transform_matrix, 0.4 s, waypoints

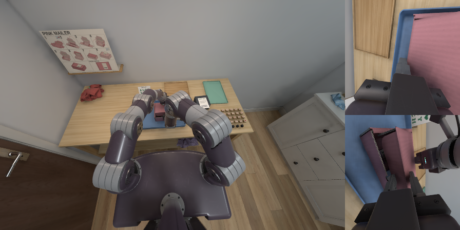R 511 0 907, 77 5 -63, 63 3 77, 38. L 653 7 870, 40 -26 -88, -91 0 -41, 0. Base. Camera 10 -3 1682, 52 -3 -85, -6 -100 0
right matrix: -0.056 0.632 0.773 0.511 0.998 0.031 0.046 0.000 0.005 0.775 -0.632 0.907; gripper: 0.038
left matrix: -0.108 -0.910 0.400 0.653 -0.966 0.001 -0.257 0.007 0.233 -0.415 -0.880 0.870; gripper: 0.000
base: 0.000 0.000 0.000

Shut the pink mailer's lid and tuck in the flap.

right matrix: -0.051 0.839 0.542 0.503 0.999 0.039 0.034 0.000 0.007 0.543 -0.840 0.898; gripper: 0.048
left matrix: -0.108 -0.912 0.395 0.652 -0.967 0.004 -0.256 0.007 0.232 -0.410 -0.882 0.868
base: 0.000 0.001 0.000
